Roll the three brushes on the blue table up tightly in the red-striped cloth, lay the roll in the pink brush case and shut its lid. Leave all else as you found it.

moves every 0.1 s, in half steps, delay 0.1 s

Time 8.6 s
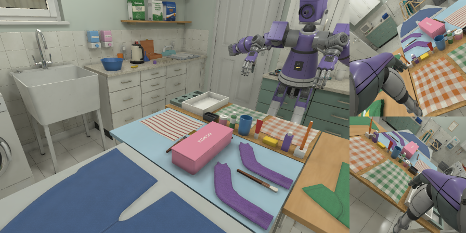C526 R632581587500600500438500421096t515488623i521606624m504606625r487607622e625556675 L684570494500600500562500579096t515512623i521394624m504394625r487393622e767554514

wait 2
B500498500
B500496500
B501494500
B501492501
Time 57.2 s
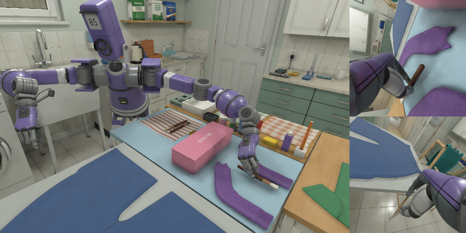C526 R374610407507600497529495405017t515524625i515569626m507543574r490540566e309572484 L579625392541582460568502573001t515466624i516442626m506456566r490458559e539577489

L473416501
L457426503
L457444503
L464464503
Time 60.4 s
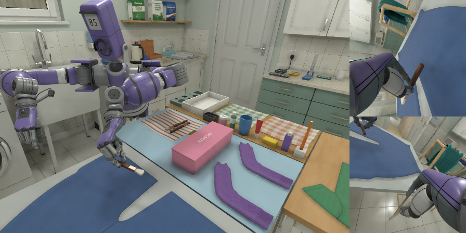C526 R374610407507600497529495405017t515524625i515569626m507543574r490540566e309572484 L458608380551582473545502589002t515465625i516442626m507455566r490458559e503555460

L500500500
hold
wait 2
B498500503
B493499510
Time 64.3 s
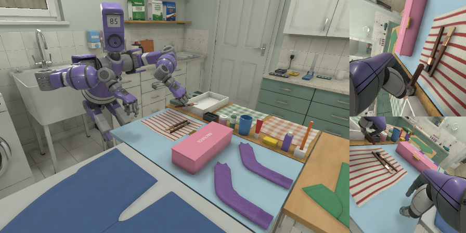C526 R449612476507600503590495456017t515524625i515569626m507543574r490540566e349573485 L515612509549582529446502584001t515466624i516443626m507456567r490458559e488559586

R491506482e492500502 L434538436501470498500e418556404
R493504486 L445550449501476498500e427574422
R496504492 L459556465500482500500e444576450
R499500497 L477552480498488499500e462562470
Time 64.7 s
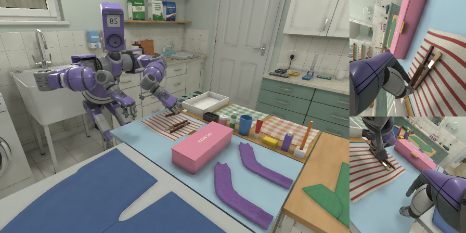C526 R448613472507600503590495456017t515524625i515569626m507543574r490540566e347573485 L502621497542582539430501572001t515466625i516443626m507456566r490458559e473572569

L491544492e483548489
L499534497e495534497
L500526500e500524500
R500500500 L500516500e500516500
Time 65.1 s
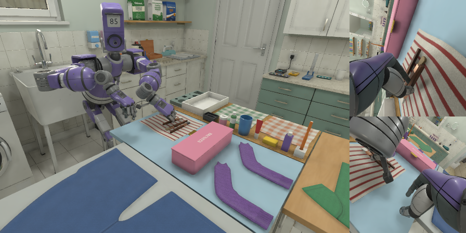C526 R448613472507600503590495456017t515524625i515569626m507543574r490540566e347573485 L500630495541582541427502569001t515466625i516443626m507456566r490458559e470580567

L500512500e500514500
Le500508500
hold
hold
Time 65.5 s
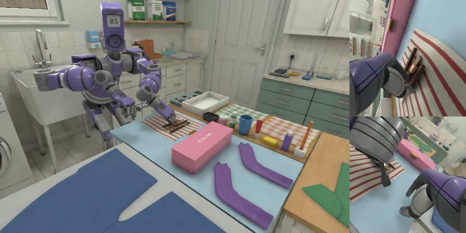C526 R448613472507600503590495456017t515524625i515569626m507543574r490540566e347573485 L500632495541582540428502569001t515466625i516443626m507456566r490458559e470582567

hold
L499500502t500497499i500503499
L498498503t499500500i500501500
L498490503t500501500i500499500e505504503
L498480503t500502500i500498500e507502504
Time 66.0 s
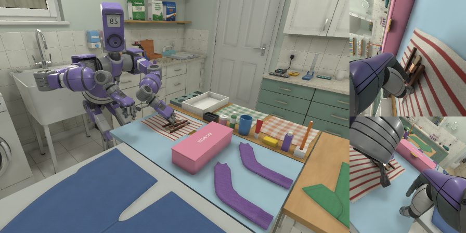C526 R448613472507600503590495456017t515524625i515569626m507543574r490540566e347573485 L500631496541582540428502569003t514467625i516442626m507456566r490458559e471582568

L498468503t501502500i500498500
L498458503t501503500i500497500
L497458501t500507500i499491500m500500502r500501503
L497472501t500507500i499490500m500499504r500501505
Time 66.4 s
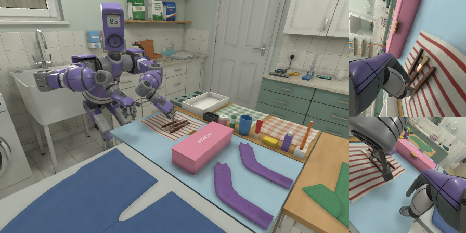C526 R448613472507600503590495456017t515524625i515569626m507543574r490540566e347573485 L499623496541582540428502569009t515471625i516438626m507456567r490459559e472579569

L500486500r500501505
L500496500i499497500m500499503r500500504
Lm500500502
Lm499500502
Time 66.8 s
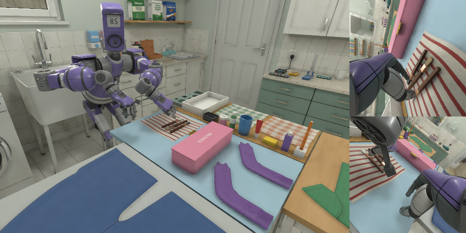C526 R448613472507600503590495456017t515524625i515569626m507543574r490540566e347573485 L499622496541582540428502569018t515476625i515430626m506456572r490459565e472578569

L500500500m499501503r500500501
Lt500504501i500495501m499500505r500501501
Lt500515501i500484501m499496524r500502514
Lt500527500i503474500m498472545r498490539
Lt501529498i506471497m498449545r497453554
Lt500523497m499448527r497436540
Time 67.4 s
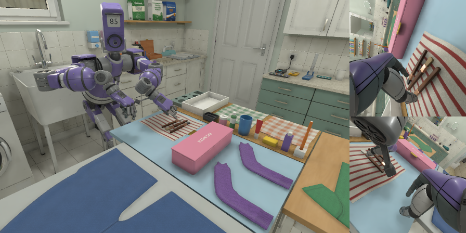C526 R448613472507600503590495456017t515524625i515569626m507543574r490540566e347573485 L499622496541582540428502569054t515495626i516409627m505443609r489458594e472578569

Lm500463508r499452517
Lt500505499m500482501r501478500
Lr501489498
Li500499500
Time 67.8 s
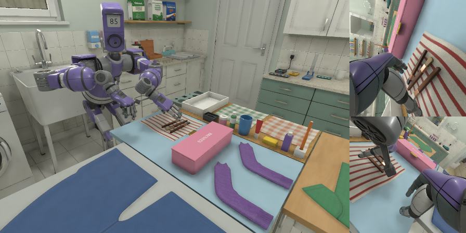C526 R448613472507600503590495456017t515524625i515569626m507543574r490540566e347573485 L499622496541582540428502569096t515512623i521395624m504395626r487401623e472578569

Rt500496501i500505501m499501505r500500501 Lr500494499
Rt500485502i500517502m499502520r500498513
Rt500473501i500528500m497522542r499510539
Rt500470498i503528498m497555545r497546554
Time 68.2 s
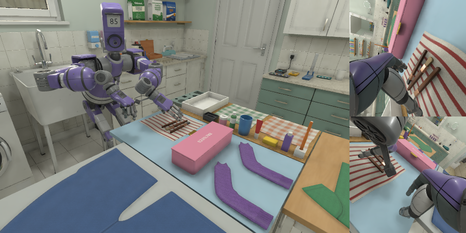C526 R448613472507600503590495456032t515515626i515581628m506543587r490538574e347573485 L499622496541582540428502569096t515512623i521394624m504394626r488393622e472578569

Rt500478496i506519496m498553529r498564541
Rm501537509r499555516
Rm501518500
Rr500510498
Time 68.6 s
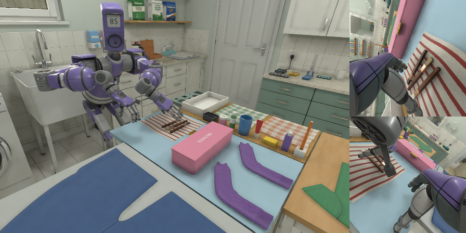C526 R448613472507600503590495456096t515489623i521601626m504599626r488601623e347573485 L499622496541582540428502569096t515512623i521394624m504394626r488393622e472578569

Rt500499500r500504499
hold
hold
hold
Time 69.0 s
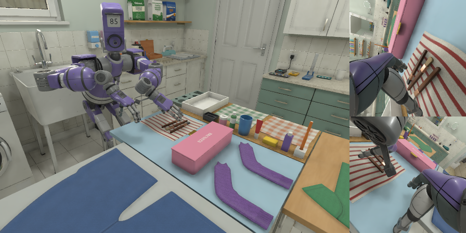C526 R448613472507600503590495456096t515488623i521601626m504606626r488607622e347573485 L499622496541582540428502569096t515512623i521394624m504394626r488393622e472578569

R510502500500502500500t500504502i500498500m500496500r500496500 L506500502498500503500t500491501i500504501m500504499r500504500
R521504497500504500500t500510502i500493500m500490500r500490500 L515498503496500507500t500486501i500510501m500510499r500510500
R541508496499506502500t500511501i500492499m500489499r500489500 L529498507491500510500t500485501i500512501m500511500r500511500
R558510496499510502500t500513500m500489499r500489500 L541498511484500513500t500487500i500512500m500513500r500511500
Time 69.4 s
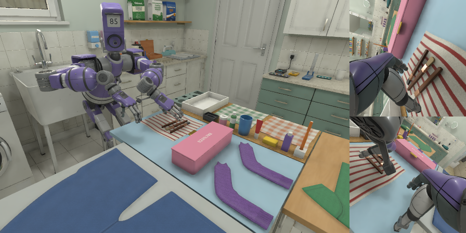C526 R452614472507600503589495454083t515497625i521593626m504597625r488598622e352573484 L502621497538585537428502569081t515499624i521404625m504403625r488402622e476578571

R575512495499512502500t500510500i500493499m500488500r500489500 L550500512480500518500t500487500i500512500m500513500r500511500
R584514494500514500500t500511500i500489500m500487501r500489500 L557500512478500522500t500487500i500512500m500512500r500511500
R587516493500516500500t500512500i500487500m500488500r500489500 L559498513478502522500t500486500i500512500m500512500r500511500
R587514493499516502500t500511500i500488500m500488500r500488500e592498507 L558498515477502520500t500495500i500512500m500512500r500512500
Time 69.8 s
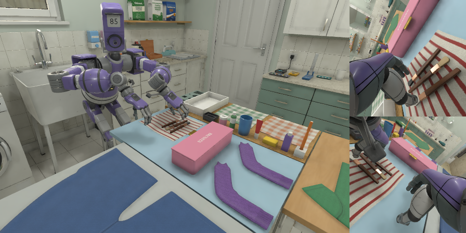C526 R468616471506600502584496446056t515510625i521582625m504582626r488584622e369574483 L512622499525594524428502569050t515484624i521419625m504418625r488416622e486580580

R588514494499516502500t500510500i500490500m500493500r500488500e598494513 L558498515477500520500t500498500i500505500m500510500r500512500
R585512495499514502500t500508500i500495500m500495500r500495500 L558500515478500522500t500498500i500505500m500505500r500505500
R587514493499514502500t500502500i500497500m500496500r500496500 L559498513478500522500i500503500m500503500r500504500
R585514492498514499500t500499500m500499500 L559500513477500520500t500501500i500501500m501500500
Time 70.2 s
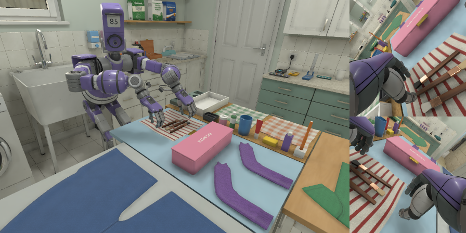C526 R486619469504600502578498437038t515520625i521573625m504574625r488574622e389573487 L524621501511599509428502569038t515480624i521427625m504427625r488426622e493582589

R577518489500512500500t500506499i500495500m500497500 L553506507480500518500t500494499i500504499m500503499
R568520485499510502500t500502500i500499500m500499500 L549512502484500516500t500498500i500501500m500501500
R552524484499508502500t500507499i500497500m500497500 L537516491491500510500t500494499i500504500m500501500
R537524481502504501500t500499500i500502500m499500500 L531520487496500507500t500501500i500499500m500499500
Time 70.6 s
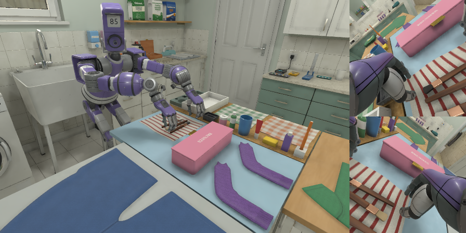C526 R500623467503600502573499431032t515523624i521570625m504571625r488572622e406576495 L533624501499600497427501569033t515477624i521429625m504429625r488427622e494584591

R521518483m500501500 L519516486m500499500
R512512489m500501500 L511512491502500501500
L503506495
R501502498
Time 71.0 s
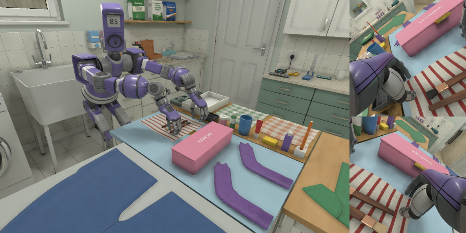C526 R503626465503600503572500431034t515522624i521572625m504572625r488572622e411578498 L536626499497600498428500569034t515478624i521428625m504428625r488427622e491584586

hold
hold
R499508497 L502510497
R501516496 L502518494
R502526494501500503500 L502524494
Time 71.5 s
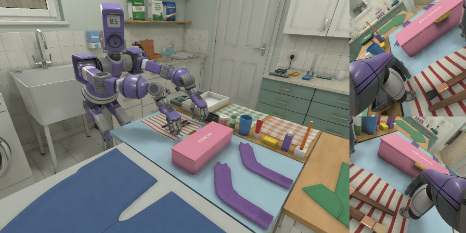C526 R503627464503600503572500431034t515522624i521572625m504572625r488572622e411579498 L536627499498600498428500569035t515478624i521428625m504428625r488427622e490585585

R501528496 L502526494
R499522497 L502522497
R500514500 L499516497
R500506500
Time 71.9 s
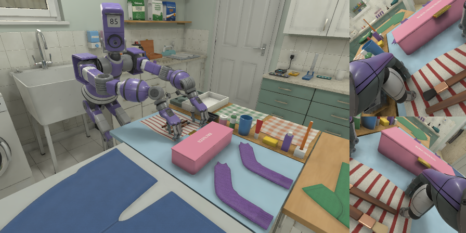C526 R503632463502600503572501431034t515522624i521572625m504572625r488572622e412581499 L537632498498600498428500569035t515478624i521428625m504428625r488427622e489586584

hold
Lm500500501
hold
Rt500502500i500497500m500498500r500497500 Lt500498501i500501501m500502501r500503500
R499506502t500505500i500495500m500496500r500494500 L499504502t500496500i500504500m500505500r500505500
R496506502 L498504503r500505500
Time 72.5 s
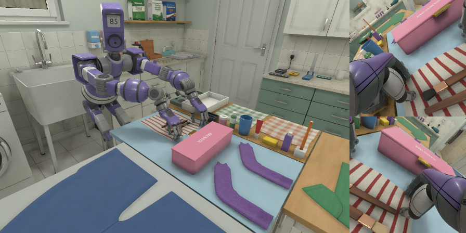C526 R503632463502600502572500431030t515524624i521569625m504570625r488570622e412581499 L536632498498600497428500569031t515476625i521429626m504430625r488430622e489586584

R495506504t500504500i500495500m500496500r500494500 L497504505t500495500i500506500m500505500r500506500
R495506504t500504500i500495500m500496500r500494500e491494496 L497504505501500503500m500504500r500506500
R495506504i500495500m500496501r500494500 L497504505t500496500i500504500m500504500r500506500
R494506506t500504500i500495500m500496501r500494500 L497504505502500501500t500495500i500505500m500504500r500506500
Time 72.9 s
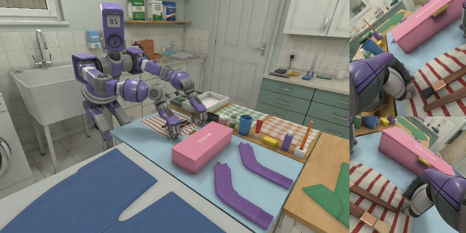C526 R503632464502600502572500431020t515529624i521564625m504564625r488562622e411580498 L536632498497600497428500569021t515472624i521435625m504436625r488437622e490587586

R494506506t500504500i500495500m500496500r500494500 L497504505i500505500m500504500r500506500
R494506506t500504500i500495500m500496500r500494500 L494504506t500496500i500505500m500504500r500506500e509498511
R495506504t500504500i500495500m500496500r500494500 L496504507t500495500i500505500m500504501r500506500
R495506504t500504500i500495500m500496500r500494500 L497504505i500505500m500504501r500506500
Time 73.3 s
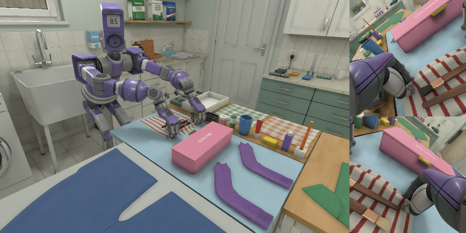C526 R502632465502600502572500431009t515534624i521558625m504559625r488555622e409580497 L534632499497600498428500569010t515466624i521441625m504441625r488445622e491587588

R494506506t500504500i500495500m500496500r500494499 L497504505t500495500i500505500m500504500r500506500
R494506506t500504500i500495500m500496500r500494499 L497504505t500495500i500506500m500505500r500506499
R495506504t500504500i500495500m500496501 L497504505t500495500i500506500m500505500r500505499
R496506502t500504500i500494499m500496500 L498504503t500495500i500506499
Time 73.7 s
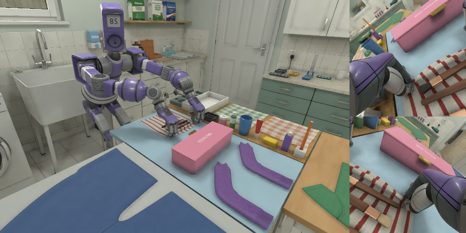C526 R501632466502600502572500431001t515538624i521552626m504554625r488548621e408580496 L534632500497600498428500569000t515462625i521447626m504447625r488452621e492587589

R496504502500500500500t500505500m500496500 L498502503500500500500t500493500i500507498m500505500
R496500502498500499500t500506500i500495498m500495500 L498498503498500499500t500494499m500505500
R495492504496500495500t500502499i500497499 L497492505496500495500i500503499m500501499
R494486506493500493500t500505498i500496498m500499499 L496484507493500493500t500489496i499507498m500503498
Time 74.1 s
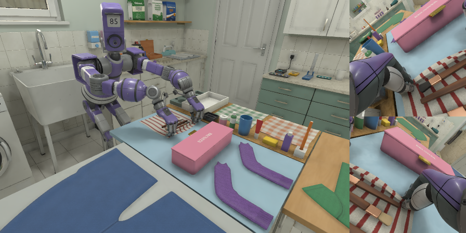C526 R500632467504600501572498431000t515538626i521552626m504550626r488547621e406579495 L533632501499600496428502569000t515462626i521448626m504449626r488453621e494588592

R495486504t500511497i500493498m500499499 L497486505t501484495i499509497m500504498
Rt501515495i499491497m500498498 Lt501483494i499510496m500505498
R500500500t501516495 Li499510496
Ri498490496
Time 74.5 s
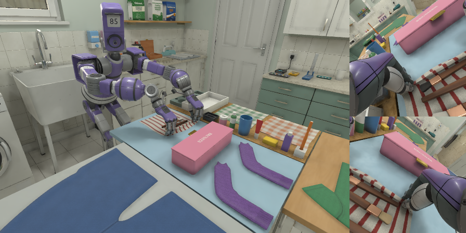C526 R500630467506600499572495431000t515539625i521551626m504550625r488547621e404579494 L533630501501600494428505569000t515461626i521448626m504449626r488453621e495588594

hold
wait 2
R495496504498500496500 L497494505498500496500
R489490509496500495500 L491488510494500494500
R480480518491500492500 L482482519491500492500
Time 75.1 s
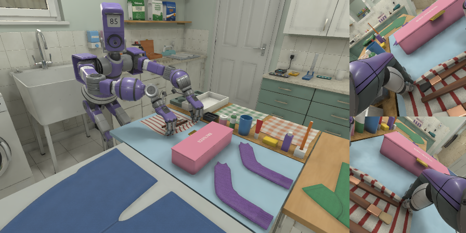C526 R499629468507600498572493431000t514540625i521552626m504550625r488547621e401579492 L532629502503600493428507569000t515461626i521448626m503449626r488453621e497588597

R473476525489500488500 L475478526489500488500
R466480533486500485500e446490476 L468482534487500487500
R462488535486500485500e449494480 L461490536487500487500e522510561
R461498536487500487500e449502483 L462498539487500487500
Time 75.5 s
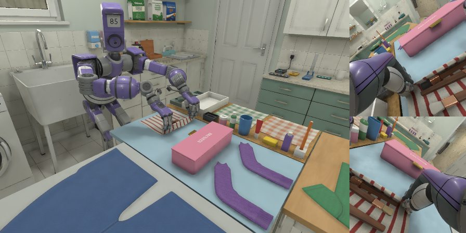C526 R494625473516598489571481432000t514540625i521552626m504550625r488547621e391577488 L527625507511598485429519568000t515461625i521448626m503449626r488453621e502591608

R461504536489500488500 L464502536488500489500
R465508534491500489500 L465508534490500491500
R470508530493500493500 L468510529491500492500
R472512527494500494500 L472512527493500493500
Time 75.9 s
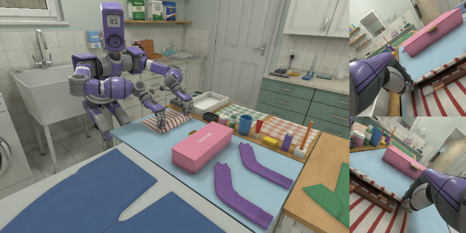C526 R486625480525595481569469434000t514540625i521552626m504550625r488547621e383580485 L519625514519595476431531566000t515461625i521448626m503449626r488453621e503594618

R474514524494500494500 L474514524494500494500
R477516520496500495500 L478514522496500495500
R480516518497500498500e491506499 L480514518498500496500
R487512513497500498500 L487512513
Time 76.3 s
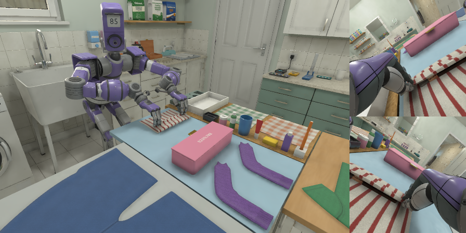C526 R481628485529593478567464435000t514540625i521552626m504550625r488547621e380582485 L514628519524593472433536564000t515461625i521448626m503449626r488453621e503598623

R493506507 L492508509498500499500
R495504504
hold
hold
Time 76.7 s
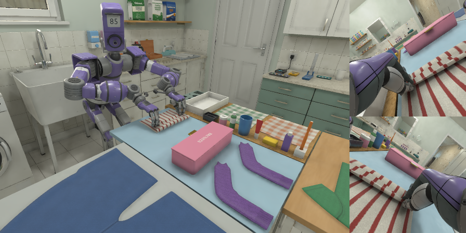C526 R480630486529593477567463436000t514540625i521552626m504550625r488547621e379583485 L513629520525593471433538564000t515461625i521448626m503449626r488453621e503599624

hold
Rt501511496i500493497m500500499r499503501 L499500502t501487496i499507498m501501499r499497501
R499498502t501496499i501508501m500513501r499513502 Lt500503499i500493501m500488500r499488502
R497498505t500478500i500523501m500521501r499529502 L497498505502500501500t500521499i500475501m500479500r499471502
R494496506502500501500t500472500i499526500m501524501r500527500 L494496506t500525499i500475500m500476500r500471501
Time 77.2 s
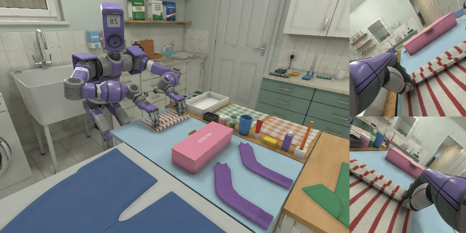C526 R479629486529593477567463436002t515539624i522555626m504557625r487555623e379583485 L513629521524593472433537564002t515461625i521445627m504443626r487446623e503599624

R493494507503500502500i499518499r501517499 L491494506502500501500t500524499m500485499r501481499e503488502
R492492509502500504500t500489499i500511498m500512499r501509498 L492492509503500502500i500490498m500488499r501491498
R489488512502500504500r501506499 L489488512504500505500t500505500r501495499
R485486514504500505500 L485486514506500506500r500496499
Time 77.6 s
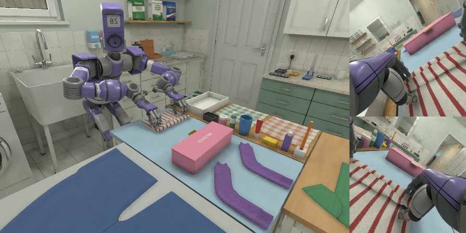C526 R478628488528594478568465435051t515513624i521579625m504579625r487579622e378581484 L511628522523594473432535565051t515487624i521421626m504421625r487421622e504596625

R480482518506500506500m500502500 L480482518506500506500
R476484525507500507500 L473482523507500507500
R471488536507500507500 L464488529506500506500
R467494545506500506500e494488498 L453496534504500505500
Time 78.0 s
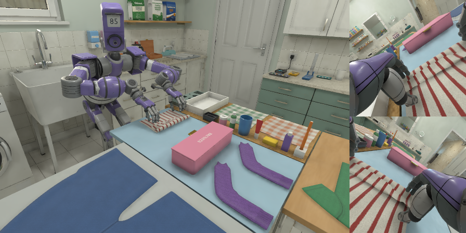C526 R473625493524595482569471434054t515512624i521582625m504582625r488582621e376579484 L506625527518596477431529566054t515488624i521419625m504418625r487418621e504595626

R464502553e494494498 L445504535505500503500
R462508556e500498500 L442508536
R462510556502500501500 L440510535
R467510553503500502500 L447510532502500501500e499508502
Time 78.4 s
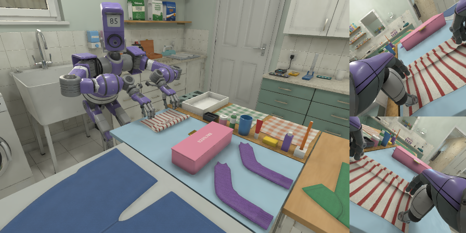C526 R465626504522596484569473433054t515512624i521582625m504582625r488582621e376579484 L494626534517596479430527567054t515488624i521419625m504418625r487418621e504596628

R475506541 L457506524e498502499
R482506527 L473504515e499500497
R492504512 L488504507
L496502502502500501500
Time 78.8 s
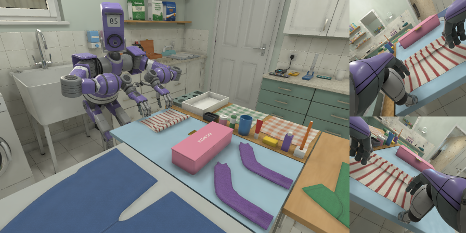C526 R460627511521597485570474433054t515512624i521582625m504582625r488582621e377580484 L487627538517596479430526567054t515488624i521419625m504418625r487418621e504597627

hold
R500498500
R500500500t500499500i500501500r500501500 Lt500502500i500497500m500498500r500498500
R500506500 L501506498t500503500m500497500r500497500
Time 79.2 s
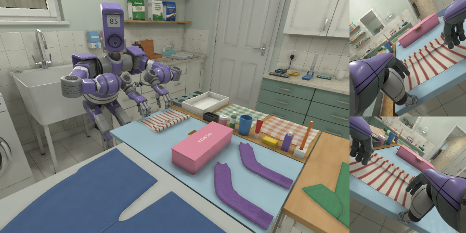C526 R460627511521597485570474433054t515512624i521582625m504582625r488582621e377580484 L486627539516597480430526567054t515488624i521419625m504418625r487418621e504597627

R501514498 L501514498501500503500i500497500
R503522499 L501522498502500504500
R503526499 L503526499
R500526500 L501526498
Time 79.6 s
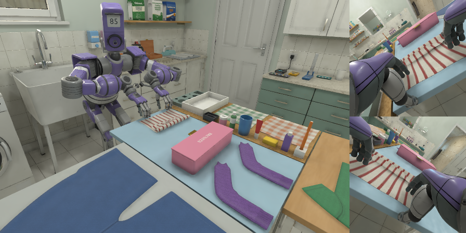C526 R461630511521597485570474433056t515511624i521582625m504582625r488583621e377582484 L487630538515597481430524567060t515491624i521416625m504416625r487415621e504599628

R500522500 L500524500
R500518500 L500516500
R500512500 L500512500
R500506500
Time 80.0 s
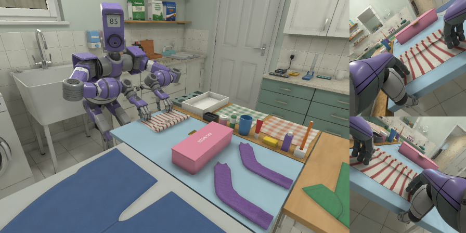C526 R461634511521597485570474433056t515511624i521582625m504582625r488583621e377584485 L487634538515597481430524567060t515491624i521415625m504416625r487415621e503601628

L500502500
R500504500501500503500
hold
Rm500501501 L500502500m501500501
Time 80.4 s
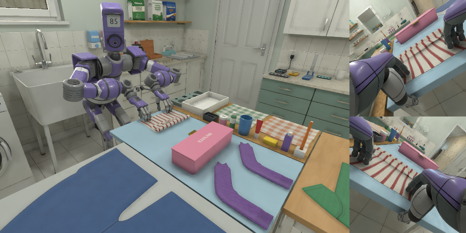C526 R461635511521597485570474433056t515511624i521582625m504582625r488583621e377584485 L487635538515597481430524567060t515491624i521415625m504415625r487415621e503601628

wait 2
R496504502499500497500t500505500i500495500m500495500r500495500 L498502503498500499500t500495500i500505500m500505500r500505500
R494502506496500495500 L494502506496500495500
R491502506494500494500t500505500i500495500m500495500r500495500 L493502507496500495500i500505500m500505500r500505500
R493504507494500494500t500504500i500495500m500495500r500495500 L493502507496500495500t500496500i500505500m500505500r500505500
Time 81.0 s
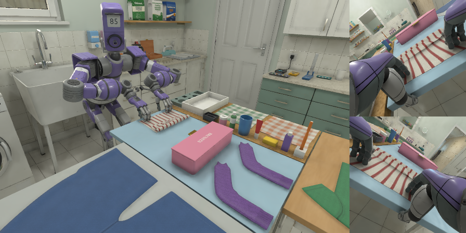C526 R460634512523596483569471434049t515515624i521578625m504580625r488578621e377586485 L486635539517596479430527566053t515487624i521420625m504418626r487419621e503602629

R493504507494500494500t500504500m500495500r500495500 L494502506495500497500t500496500i500505500m500505500r500505500
R493502507494500494500t500504500i500496500r500495500 L494502506493500496500t500496500i500505500m500506500r500505500
R493502507493500493500t500504500i500496500m500495500r500495500 L494502506493500493500t500496500i500505500m500506500r500505500
R494504506491500492500t500504500i500496500m500495500r500495500e503508502 L493502507493500493500t500496500i500505500m500506500r500505500
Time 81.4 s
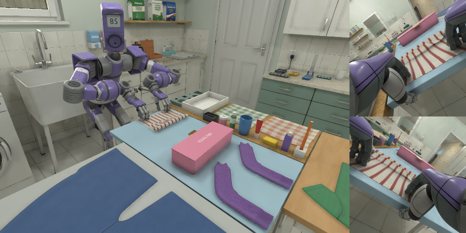C526 R459635513528594478568465435040t515520624i521573625m504576625r488573622e377588485 L485635540520595475431532565044t515483625i521425625m504423626r487425621e502603630

R493504507490500491500t500504500i500496500m500495500r500495500e504506501 L493502507493500493500t500496500i500505500m500506500r500505500
R493502507489500488500t500504500i500496500m500495500r500495500 L494502506492500490500t500496500i500505500m500506500r500505500
R492502509487500487500t500504500i500496500m500495500r500495500 L494504506491500489500t500496500i500505500m500506500r500505500
R492502509485500483500t500504500i500496500m500495500r500495500 L493504507489500488500t500495500i500505500m500506499r500505500e498508506
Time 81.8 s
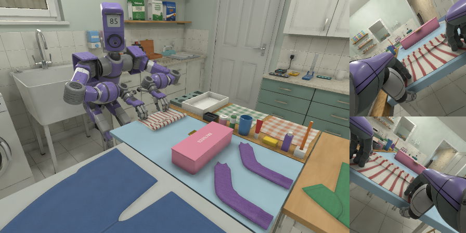C526 R457635514535589471565455438030t515524624i521568625m504571625r488566622e378590485 L484635541527591470434540563033t515478625i521432625m504428626r487431621e501606632

R492504509482500480500t500504500i500496500m500495500r500495500 L492504509486500485500t500495500i500505500m500507499r500505500
R492504509477500477500t500504500i500496500m500494500r500495500 L492504509484500484500t500495500i500505500r500505500
R492504509473500472500t500504500i500496500m500495500r500495500 L492504509480500479500t500495500i500505500m500505500r500505500
R492504512471500471500t500504500i500496500m500494500r500495500e503552517 L490504508476500474500t500495500i500506500m500505500r500505500
